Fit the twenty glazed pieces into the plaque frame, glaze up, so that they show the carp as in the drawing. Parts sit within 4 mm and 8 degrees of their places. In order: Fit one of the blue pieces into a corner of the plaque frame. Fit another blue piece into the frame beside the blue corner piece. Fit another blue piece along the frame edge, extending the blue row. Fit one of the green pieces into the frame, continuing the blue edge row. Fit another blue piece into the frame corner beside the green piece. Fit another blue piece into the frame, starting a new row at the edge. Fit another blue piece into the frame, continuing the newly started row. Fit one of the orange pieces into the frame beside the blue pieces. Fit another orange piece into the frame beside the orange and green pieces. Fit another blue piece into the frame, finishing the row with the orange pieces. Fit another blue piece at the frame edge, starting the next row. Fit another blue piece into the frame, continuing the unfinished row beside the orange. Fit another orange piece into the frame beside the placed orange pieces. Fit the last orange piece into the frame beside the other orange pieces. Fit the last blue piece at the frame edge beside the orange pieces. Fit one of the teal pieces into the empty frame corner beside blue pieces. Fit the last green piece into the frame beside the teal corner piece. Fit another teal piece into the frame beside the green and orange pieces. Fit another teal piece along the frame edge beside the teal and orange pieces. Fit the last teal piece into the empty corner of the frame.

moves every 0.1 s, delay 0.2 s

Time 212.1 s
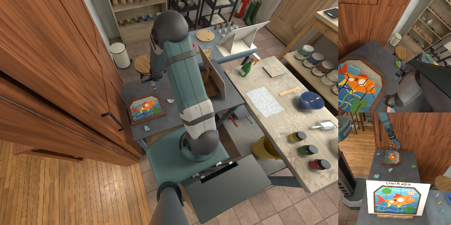C564 R471696391502597475470524592032t515514624i515580626m506543574e500561340

hold
R495499479502504504500t500498500i500502500
R490500459503508508500
R488499449504509510500
R488499449504508512500
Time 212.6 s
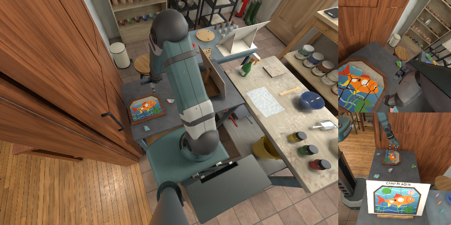C564 R470696385497597477473521594033t515514624i515580626m506543574e499560338

R488500450503508513500
R488502450503507514500
R488504450503506515500
R488509451503505516500
R489520456502504517500
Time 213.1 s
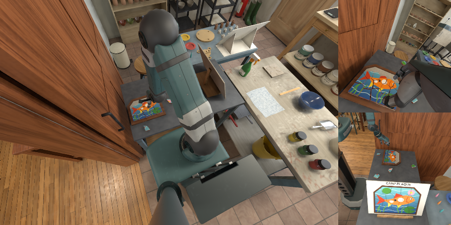C564 R464696362474595485483510598035t515513624i515581626m506543574e492556331

R490532462502503516500
R492541470501501514500
R494546476501501511500
R496549482501500509500
R498549488501500507500
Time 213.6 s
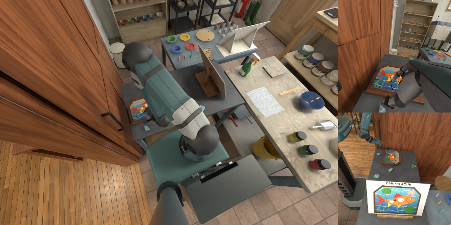C564 R458711339446584492488502599035t515513624i515581626m506543574e474581337

R499547492500500504500
R499543495500500503500
R500536497
R501527499
R501514500
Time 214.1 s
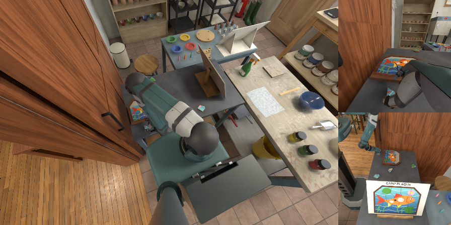C564 R456735334438578493488499599035t515513624i515581626m506543574e465616338

R501504500
hold
hold
R500504501t500506500i500495500
R500508500
R500510500i500495500
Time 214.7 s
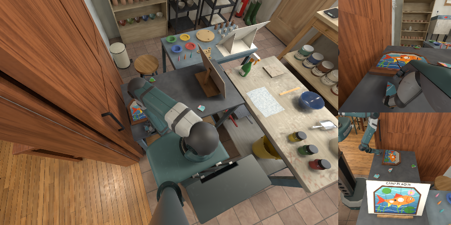C564 R456741334438578493488500599035t515513624i515581626m506543574e465624338

R501509500t500504500i500494500
R501506500t500503500i500494500
Rt500503500i500494500
R500500500t500504500i500494500
R499499500500499499500t500501500i500497499
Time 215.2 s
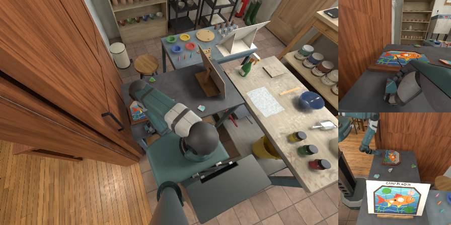C564 R456745334438578493488499599024t515519624i515573626m506543574e466628337

R498499500502492490500t500503500i500495499m500500498
R496498501504484480500t500505500i500494499m500500497
R495497501506479477500t500506499m500500497
R495498500508477478500m500500497
R496498499509476480500
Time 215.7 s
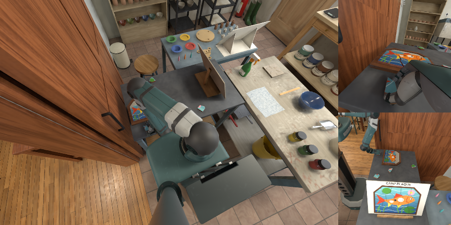C564 R456745334451587489476499597023t515519625i515571626m506543572e465621338

R496498498510475482500
R496499498511474484500
R496500497512473486500
R497500497513473487500t500504500i501495499m500500499
R497500496514473489500
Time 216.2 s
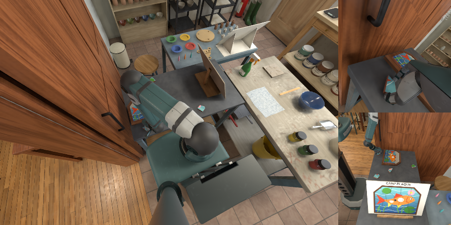C564 R455745334487599492439499579022t515520624i515571626m506543570e462609335

R498500496516474491500
R499501496517474492500
R500501495518474493500
R500501495518476495500
R500501497512486498500
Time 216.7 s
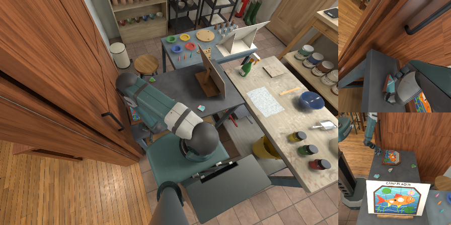C564 R455745333507597522406499534022t515520625i515570626m506543569e459609331

hold
hold
Rt500504499i500497499
R500498500t500501500i500499500
R500492500500500499500t500499500i500501500
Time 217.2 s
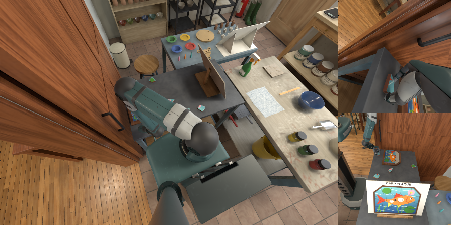C564 R455745333504591541401499512022t515520625i515570625m506543569e457612329

R501487500498502500500t500497500i500503500
R500488502490512502500t500495500i500505500
R500492504482522505500t500494500i500508500m500500503
R500495504479528507500t500497500i500505500m500500504
R501497504480531509500m500500504
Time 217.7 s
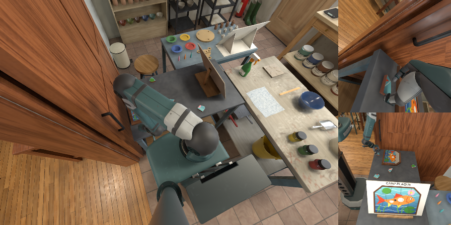C564 R455741333506594534402500520026t515517625i515573625m506543569e458607329

R502499504482531512500t500501500m500500503
R502499503483531513500
R503500502484531515500
R504501502486531518500
R505503501488530521500
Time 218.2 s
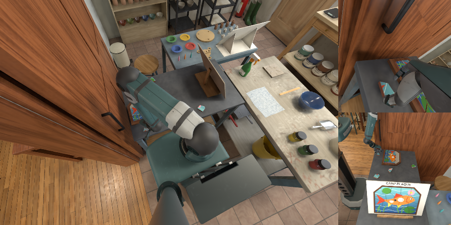C564 R455740333495600496428499570031t515514625i515578625m506543574e462603333

R506504501490526521500
R504503500494516514500
hold
hold
hold
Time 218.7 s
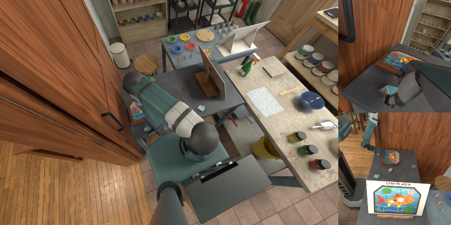C564 R455741333459590487469500595031t515515625i515578625m506543574e463613337

R500504501501497497500t500505500i500495500
R500508501502493494500
R500509500503492492500t500505500i500495500
R500508500503492493500t500505500i500495500
R500505500t500505500i500495500
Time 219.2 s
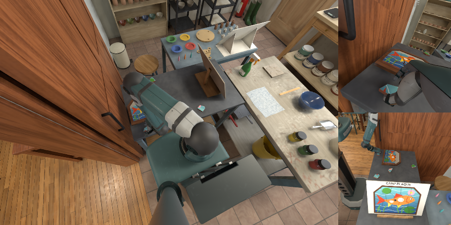C564 R455743333463592487466500594026t515518625i515575625m506543574e463614337

Rt500505500i500495500
Rt500505500i500494500
Rt500506500i500494500
Rt500506500i500494500
R500500500501498498500t500504499i500497499
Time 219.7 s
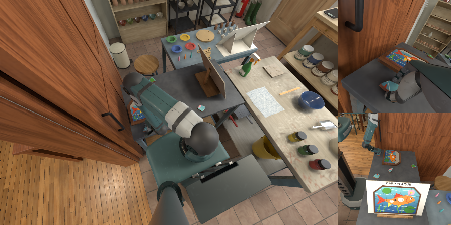C564 R456745333469594487459499591016t515524625i515568626m506543574e463614336

R498500499504489492500t500505498i500496498m500500498
R496499499508480486500m500500497
R496499499511475485500t500504499m500500497
R497499498512473485500m500500497
R497500497513473487500
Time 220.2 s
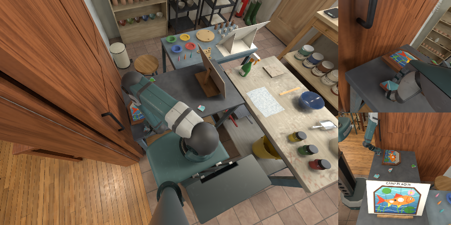C564 R455745333482598489445499584014t515526624i515567625m506543572e462611335

R497500496514473489500
R498500496515473490500
R499500496515475492500
R499500497510485496500
R500500499503495499500
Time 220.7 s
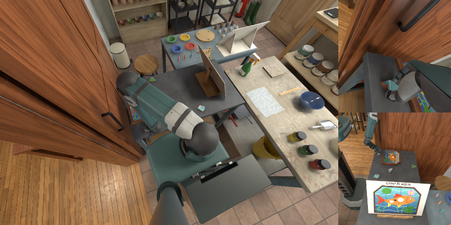C564 R455745332506599513411500546014t515526624i515567625m506543569e459608331

R500500500
hold
R500499500
R500492500
R498484502
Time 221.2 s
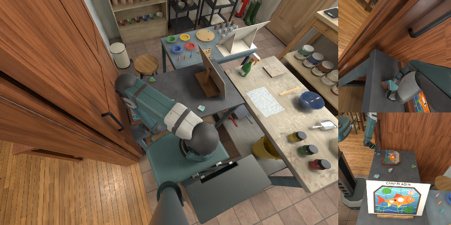C564 R455745332507597522406500533014t515526624i515567625m506543569e458609330

R490478515498503499500
R481478529496505497500
R474484539495506497500
R472491544495507497500
R471496545495507497500
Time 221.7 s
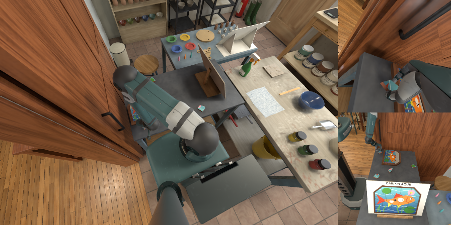C564 R451737338510598519407502537014t515526625i515567625m506543569e461597331

R470499545495506497500
R470499546495506497500
R471499545495506497500
R471500545495506497500
R472501543495506497500
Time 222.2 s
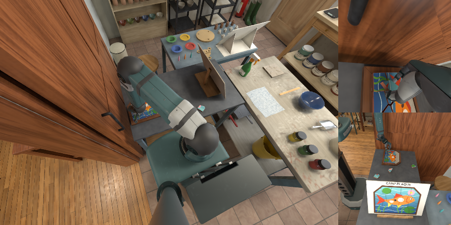C564 R435735362518598508413512547014t515526625i515567625m506543569e466593335

R477502535497504498500
R484503525498503499500
R492502513
R498500504
hold
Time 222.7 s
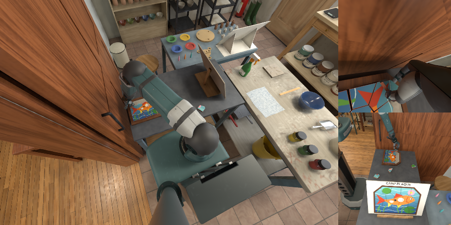C564 R422736381523597498418520554014t515526625i515567625m506543569e467602339

R500500500
hold
R500503499
R500505499500501501500
R500506499
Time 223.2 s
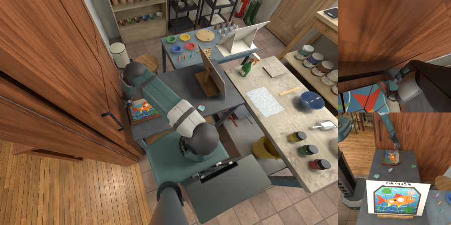C564 R421736383523597498418520554014t515526625i515567625m506543569e467603339

R500507500
R500506500
R500504499
R500503498
R500503498
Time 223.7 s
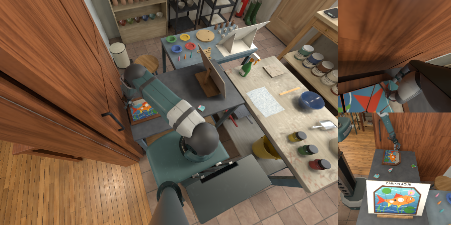C564 R421739382522598498419520555014t515526625i515567625m506543569e467606339

hold
hold
hold
Rt500502500i501498500m500500499
Rt500499500i500499500m500500499
Rt500498500i500502500m500500501
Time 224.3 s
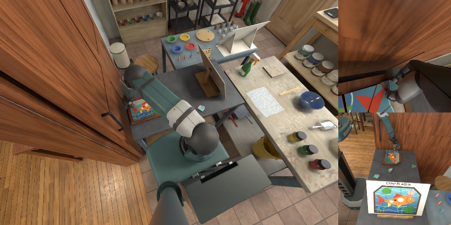C564 R421740382522598498419520555014t515526625i515566625m506543569e466607339

Rt500496500i499505500m500500501
Rt500496500
Ri500504500
Ri500503500
Ri500503500
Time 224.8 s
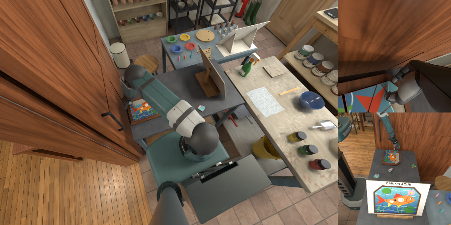C564 R421740382522598498419520555019t515522625i515569625m506543570e466607339

Ri500503500
hold
Ri499503501
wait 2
Ri500503500
hold
R501495502t500489500i500515500m500500502
R502484503499501500500t500487500i500521500
R506476512499507501500i500513500m500500503
R514475526498515504500i500502500m500500503
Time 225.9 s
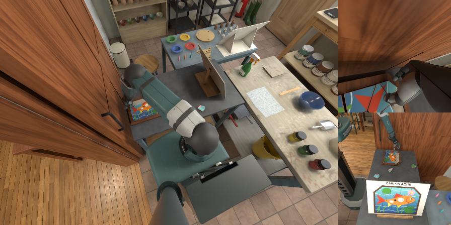C564 R421738382522598498419520555031t515516625i515580625m506543571e467606339

R520480538497520506500
R523488543497523507500
R525494545498524508500
R526498545499524509500
R526499545499524510500
